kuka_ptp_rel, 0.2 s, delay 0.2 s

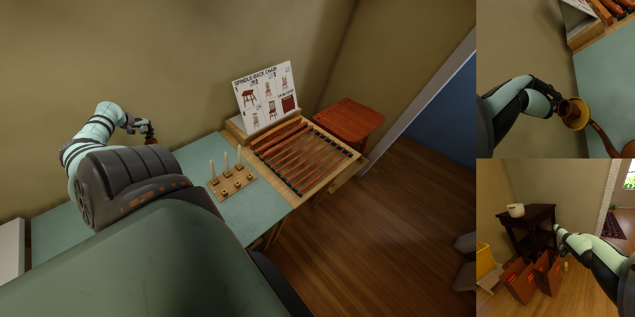R joints -28 44 44 99 56 -54 89, 279 -705 338, 74 6 -67, 8 -100 0, 0, tips 54 81 67, 19 68 88, 4 70 94. L joints -30 58 41 44 112 -62 -37, 72 805 204, -1 -1 -100, -87 -49 1, 0, tips 13 -50 96, 21 -46 105, 3 -40 101. Torso joints 417. Base. Head 54 50. Camera 40 65 785, 37 52 -77, 81 -59 0

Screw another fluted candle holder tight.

R: PTP_REL {A1 -0.16, A2 -0.03, A3 0.10, A4 0.01, A5 0.15, A6 0.12, A7 -0.13}
L: PTP_REL {A1 -0.21, A2 -0.08, A3 0.13, A4 0.17, A5 0.09, A6 -0.01, A7 -0.02}
L: GRIP(47.5)
L: SET_thumb({thumb_x 0.9, thumb_y 14.3, thumb_z -0.6})
L: SET_middle({middle_x 0.4, middle_y -0.9, middle_z 0.1})
